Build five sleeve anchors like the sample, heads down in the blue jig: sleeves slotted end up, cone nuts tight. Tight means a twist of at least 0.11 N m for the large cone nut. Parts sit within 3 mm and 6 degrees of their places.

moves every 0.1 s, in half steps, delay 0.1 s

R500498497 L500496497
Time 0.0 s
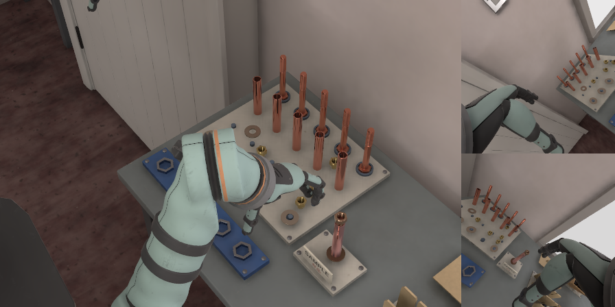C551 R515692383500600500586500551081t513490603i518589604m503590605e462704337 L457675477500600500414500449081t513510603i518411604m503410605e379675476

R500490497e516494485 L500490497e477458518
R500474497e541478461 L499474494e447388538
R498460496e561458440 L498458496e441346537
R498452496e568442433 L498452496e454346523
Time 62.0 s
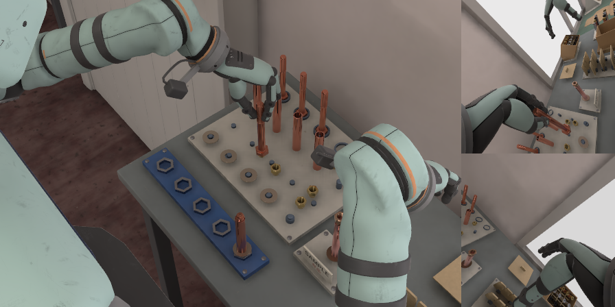C551 R554680373500600500580500560081t513490603i518589604m503590605e526686305 L507691424512599495401511497001t513469604i521453606m505458604e412678437

L441576455499510503500
L455584465499510503500
L471584477498508501500e456524454
L483572486500504500500
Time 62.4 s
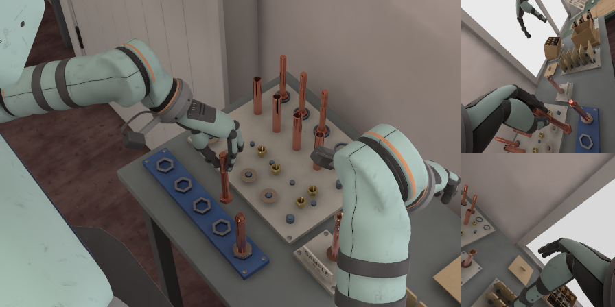C551 R554680373500600500580500560081t513490603i518589604m503590605e526686305 L494708414510599494401511504001t513469604i521453606m506458605e396684428

L493548492
L498526497
L499512498
L499504498m500499501
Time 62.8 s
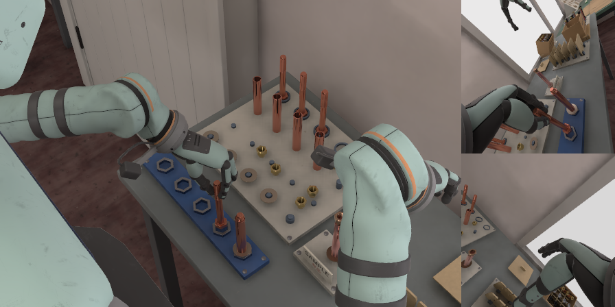C551 R554680373500600500580500560081t513490603i518589604m503590605e526686305 L492720413510599494401511506001t513469604i521453606m506458605e392687422

L499500498
L499500498
L499498498
hold
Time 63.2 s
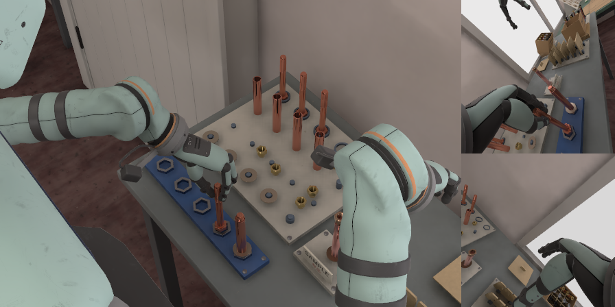C551 R554680373500600500580500560081t513490603i518589604m503590605e526686305 L492721413510599494401511506001t513469604i521453606m506458605e392687421

hold
L499496498502496499500
L498498501502490499500
hold
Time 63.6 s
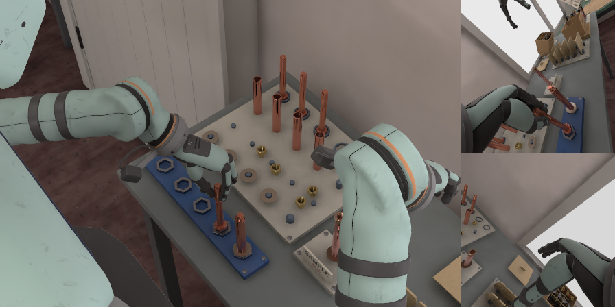C551 R554680373500600500580500560081t513490603i518589604m503590605e526686305 L492721413511599494401511504001t513469604i521453606m506458605e392687421

L499500498
hold
hold
L499496498
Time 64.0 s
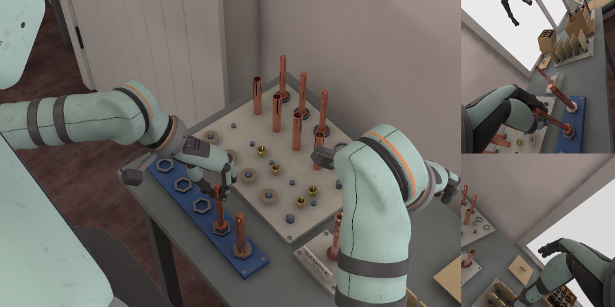C551 R554680373500600500580500560081t513490603i518589604m503590605e526686305 L492722413511599495401511501001t513469604i521453606m506458605e392688419

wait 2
L499496498503492501500
L498498501503484501500
L497500499502488499500
L499502498t503490497
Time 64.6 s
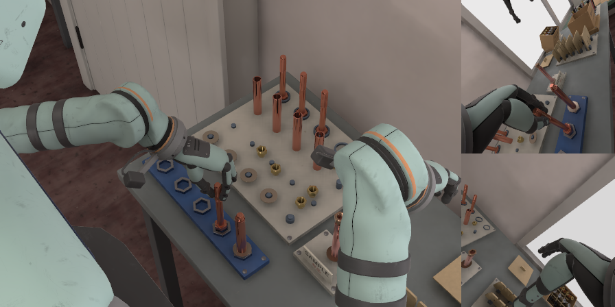C551 R554680373500600500580500560081t513490603i518589604m503590605e526686305 L492722414511599496401511496001t513469604i521453606m506458605e392690417

L501504497
L499506498
L499504498
L499502498
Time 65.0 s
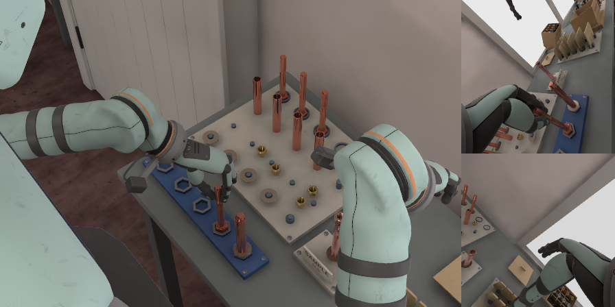C551 R554680373500600500580500560081t513490603i518589604m503590605e526686305 L492723414511599497401511494001t514469604i521453606m506457605e392690416

hold
hold
hold
L499498498
L499500498
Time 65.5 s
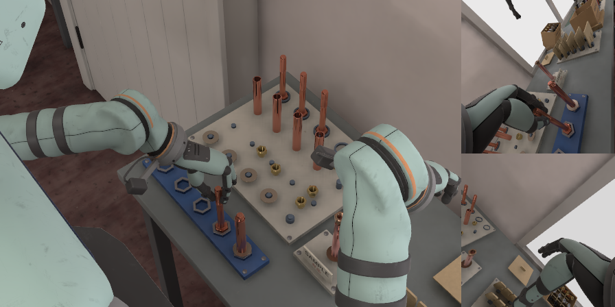C551 R554680373500600500580500560081t513490603i518589604m503590605e526686305 L492724414511599497401511494001t514469604i521453606m506457605e391690415

L499500498
L499500498
hold
hold
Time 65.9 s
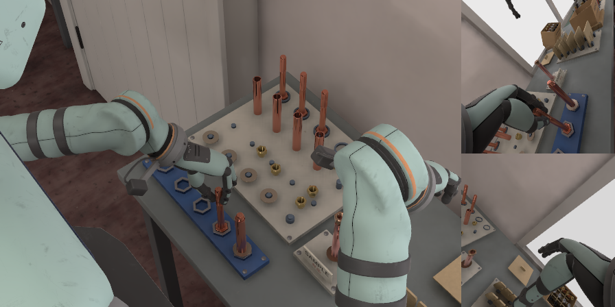C551 R554680373500600500580500560081t513490603i518589604m503590605e526686305 L492725413511599497401511494001t514469604i521453606m506457605e391690415

Lt502493498i497508497
L499496498t501498499i499503499
Lt500501500i500499500
L499494498t500501500i500499500m500498500
L499488498t500502500i500498500m500497500
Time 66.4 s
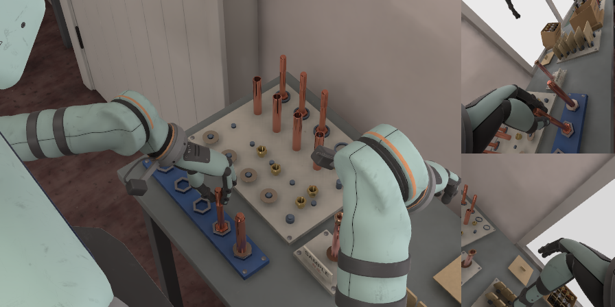C551 R554680373500600500580500560081t513490603i518589604m503590605e527686305 L492725413511599497401511494003t514470604i521452606m506457605e391690415

L499482498t500502500i500498500m500496500
L499470498t500506500i500493500m500492500
L499460498t500510500i499490499m500487500
L499466498t499507500i499493499m500489500
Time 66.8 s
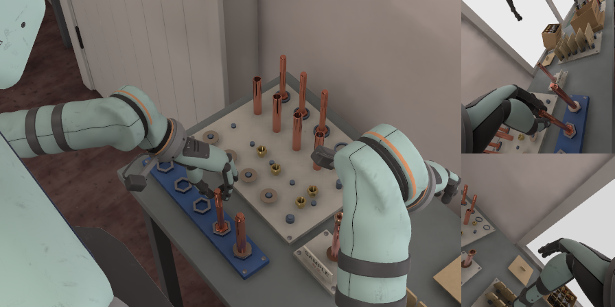C551 R554680373500600500580500560081t513490603i518589604m503590605e526686305 L492721413511599497401511494009t514473605i521448607m506453605e392690416

L499476498i499497499
L499486498
hold
hold
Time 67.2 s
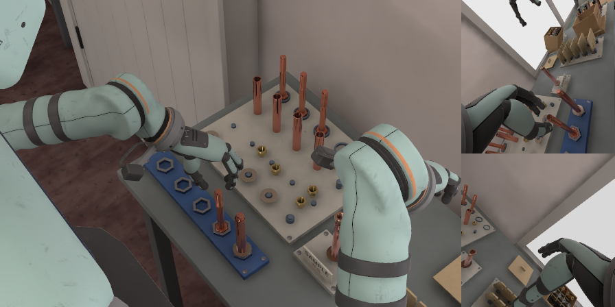C551 R554680373500600500580500560081t513490603i518589604m503590605e527686305 L492716414511599497401511494024t513479605i520442606m506443605e392689418

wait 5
L499498498
hold
hold
hold
Lt500503501i499496501m499503498
Lt500512502i498485502m499514488
Lt500523501i496477501m499520474
Lt500526499i496474498m500518466
Lt500521497i495482496m500507472
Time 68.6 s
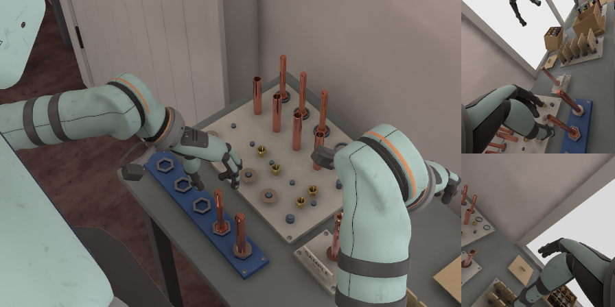C551 R554680373500600500580500560081t513490603i518589604m503590605e526686305 L492716414511599497401511494035t513490606i519429608m504455594e392689418

Li496491497m501500483
Lm501500491
hold
L499496498t500497501i499503501
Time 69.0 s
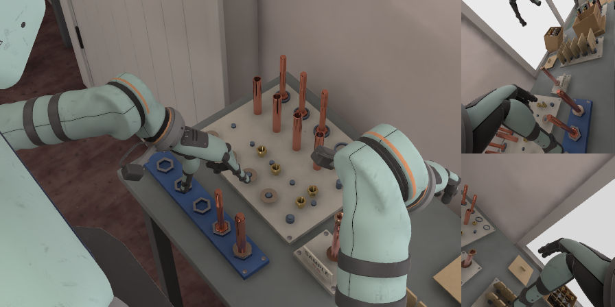C551 R554680373500600500580500560081t513490603i518589604m503590605e526686305 L492716414511599497401511494059t513510604i513413605m505462565e392689418

L503488501498500501500t500490501i499509501
L506480503496498500500t500485501i500512501
L521482513488498500500i500511500
L537494525482498501500t500490499i500509499
